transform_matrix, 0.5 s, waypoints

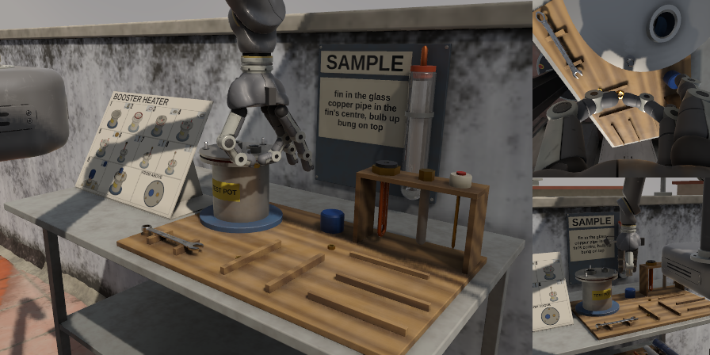R 583 104 171, 0 0 -100, 96 -29 0, 5, tips 0 -17 159, 30 96 176, 0 12 160, -30 97 176. Base. Camera -30 -565 385, 67 70 -26, 72 -69 0
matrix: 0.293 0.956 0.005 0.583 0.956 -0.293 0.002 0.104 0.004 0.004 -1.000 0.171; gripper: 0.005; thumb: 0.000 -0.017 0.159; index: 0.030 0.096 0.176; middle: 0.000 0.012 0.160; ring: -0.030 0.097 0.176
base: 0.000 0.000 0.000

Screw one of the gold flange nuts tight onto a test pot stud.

matrix: 0.346 0.938 -0.001 0.609 0.938 -0.346 0.005 0.155 0.005 -0.003 -1.000 0.201; gripper: 0.000; thumb: 0.000 -0.009 0.154; index: 0.030 0.095 0.176; middle: 0.000 0.000 0.153; ring: -0.030 0.095 0.176
